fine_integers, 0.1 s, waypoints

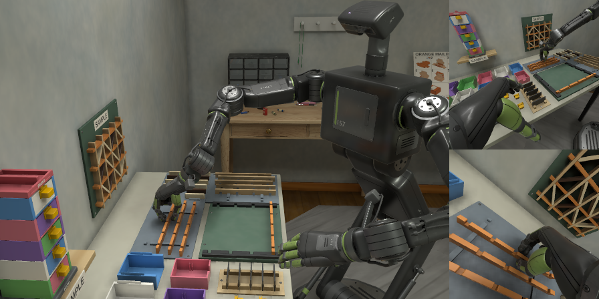R 644 -247 26, 3 -4 -100, 79 -62 5, 16, tips 15 31 124, 24 62 126, 6 62 126, -10 40 66, -21 39 59. L 534 272 146, -26 -46 -85, -70 70 -16, 96, tips 15 12 123, 21 -106 124, 4 -106 125, -13 -107 122, -28 -104 102. Base. Camera 1103 816 731, -50 -78 -38, -84 54 -2
64429,-24705,2582,27834,13559,197,1580,1530,3148,12446,2400,6223,12565,603,6233,12560,-1027,4022,6607,-2145,3879,5926,53371,27166,14634,9671,-24825,4847,9600,1506,1198,12309,2108,-10565,12424,399,-10619,12530,-1252,-10690,12154,-2813,-10437,10222,0,0,0

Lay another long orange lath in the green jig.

64437,-24695,2000,27698,13641,234,1601,1538,3102,12454,2399,6229,12564,600,6273,12569,-940,3981,6533,-2121,3873,5929,53367,27140,14572,9677,-24821,4836,9600,1506,1197,12309,2108,-10565,12424,399,-10619,12530,-1252,-10690,12154,-2813,-10437,10222,-6,-41,9
